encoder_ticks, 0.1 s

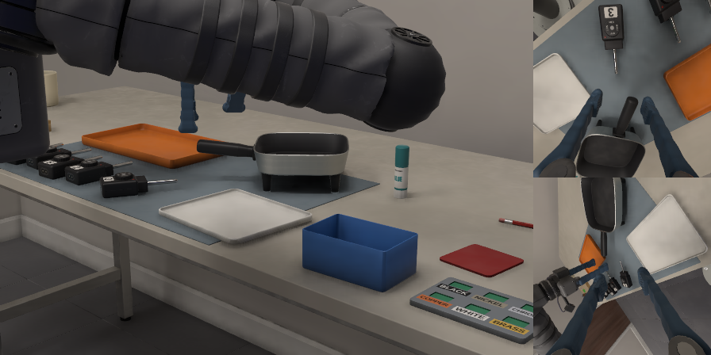R joints 70 36 -67 121 -134 79 -90, 499 31 234, 31 61 -73, -39 -62 -69, 55. L joints 85 44 -88 91 -132 110 154, 580 268 132, 2 4 -100, 61 79 5, 68. Camera -271 -943 449, 63 73 -28, 76 -65 -1
2844,2452,1290,3425,522,2941,1025,55,3013,2553,1052,3078,552,3295,3795,68

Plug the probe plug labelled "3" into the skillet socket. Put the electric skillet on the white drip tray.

2680,2399,1319,3413,308,2776,1200,55,3010,2613,1057,3165,553,3325,3850,68
